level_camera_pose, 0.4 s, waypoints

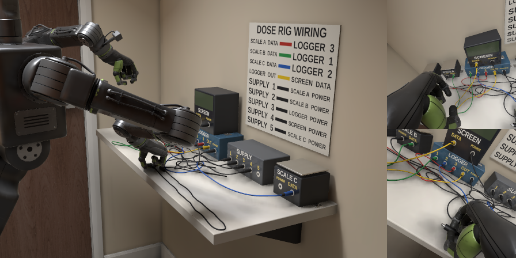R -134 505 1396, -6 97 22, 87 -5 50, 0, tips 19 36 106, 19 56 108, 7 43 69, -10 40 61, -21 39 55. L -228 239 1523, 23 97 -6, -55 7 -83, 10, tips 17 -29 106, 17 -65 108, 6 -43 74, -10 -40 66, -21 -39 59. Base. Camera 504, 0 25 97, 100 -1 0
R466626599494597522587495550000t500500500i500500500m500500500r500500500l500500500 L443560631523597494445507417010t500500500i500500500m500500500r500500500l500500500 B500500500

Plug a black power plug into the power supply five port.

R471615596492597523592498539000t503523483i506476481m500500496r500501496l500501497 Lt499501499
